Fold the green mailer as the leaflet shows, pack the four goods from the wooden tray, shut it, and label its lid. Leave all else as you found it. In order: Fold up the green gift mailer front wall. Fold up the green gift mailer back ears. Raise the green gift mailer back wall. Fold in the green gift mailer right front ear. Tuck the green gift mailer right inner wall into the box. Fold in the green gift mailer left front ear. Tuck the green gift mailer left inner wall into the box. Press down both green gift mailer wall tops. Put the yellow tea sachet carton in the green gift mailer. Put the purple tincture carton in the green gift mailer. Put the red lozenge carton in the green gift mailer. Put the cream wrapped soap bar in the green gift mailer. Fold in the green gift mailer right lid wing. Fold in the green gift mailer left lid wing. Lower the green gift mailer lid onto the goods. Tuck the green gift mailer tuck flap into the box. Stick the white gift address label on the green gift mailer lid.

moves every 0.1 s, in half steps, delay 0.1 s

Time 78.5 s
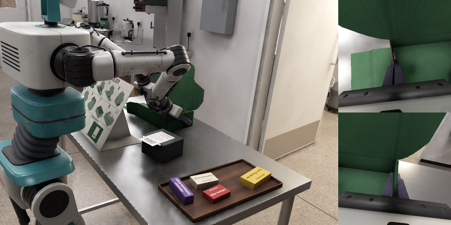C520 R531635597562559552564500423009e508545509 L487638634528593525567500426003e401543625

R502522498513500487500 L496530496498500500500
R502524496512500485500e493532511
R502526496e490526517
R501528494512498485500e490528517
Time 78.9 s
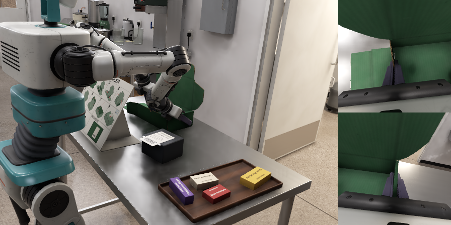C520 R531634597562558552564501423009e508545509 L487638634528593525567500426003e401543625

R501530494e490530517 L498530496
hold
hold
hold
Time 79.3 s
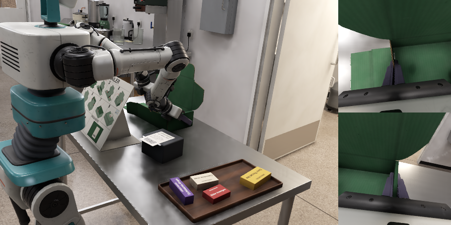C520 R532634597563557553564500423009e506543512 L487638634528593525567500426003e401543625

hold
hold
hold
hold
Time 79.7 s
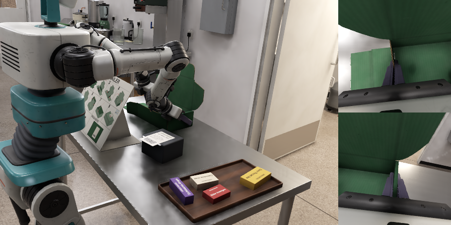C520 R532634597563557553564500423009e506543512 L487638634528593525567500426003e401543625

hold
hold
hold
hold
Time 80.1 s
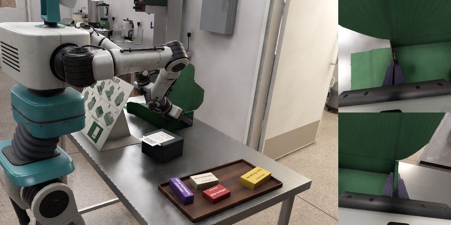C520 R532634597563557553564500423009e506543512 L487638634528593525567500426003e401543625

R501532494511500487500
hold
R501534494e493538513
R501536494510500485500e488536519
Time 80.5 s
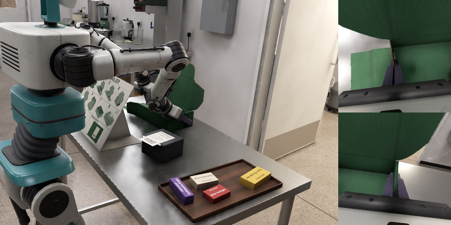C520 R532634597563557553564501423009e506543512 L487638634528593525567500426003e401543625

R501540494512500485500e488540521
Re486538522
R503544492
R503546492512500485500e490550519
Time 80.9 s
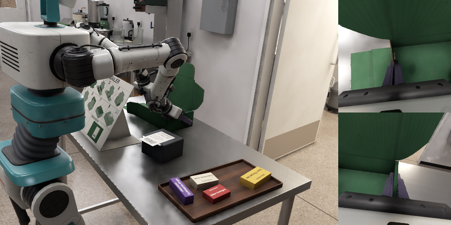C520 R532634597563556553564501423009e504540514 L487638634528593525567500426003e401543625

Re488548519
R503548490512500485500
hold
R503550490
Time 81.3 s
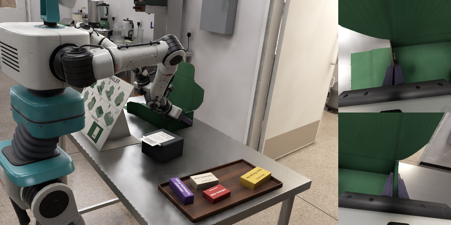C520 R532634597563555554564500424009e503539516 L487638634528593525567500426003e401543625

hold
hold
R503540490513502488506
R503528494511502489500e509548493
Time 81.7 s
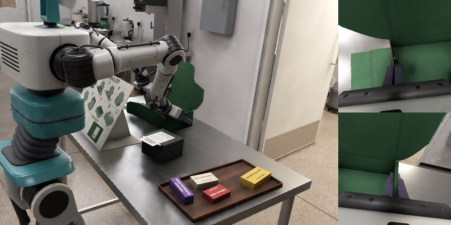C520 R532634598564555554565499424009e503539516 L486638634528593525567500426003e401543625

R504516498511500489500e516548484
R502504502507498489500e516540482
R498502496500500500500e517522476
R491502491491500513500e519502470 L502530498
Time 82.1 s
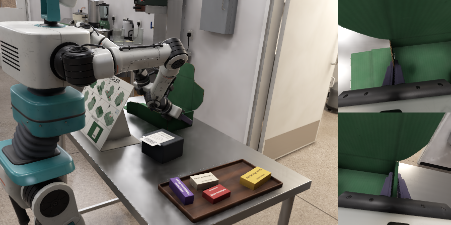C520 R531633597563556554565500424016e506541513 L486638634528593525567500426003e401543625

R489498491484500518500e515488472
R485500492480500522500e508486483
R487504491479500525500e508490483
R487504491479500527500e507494487 L502530496
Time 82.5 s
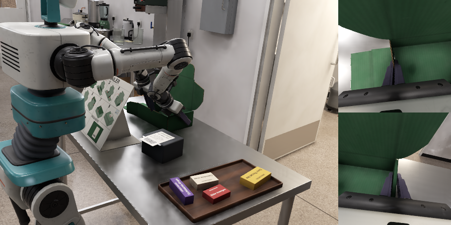C520 R529633594555570546564500424016e509539508 L486638634528593525567500426003e401543625

R487508493479500527500e505504491 L500530498
R487510493477498527500e504512496
R489510491477498527500
R489508491477500527500
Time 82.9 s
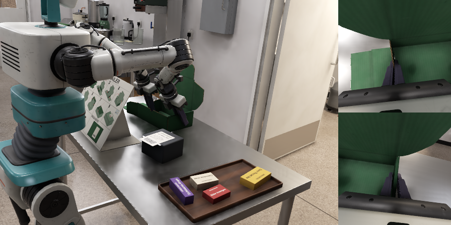C520 R526634592541584535564500424016e510540505 L487638634528593525567500426003e401543626

R487508491477500527500
R487508491477500527500
R489508489477500527500
R487510489479500527500
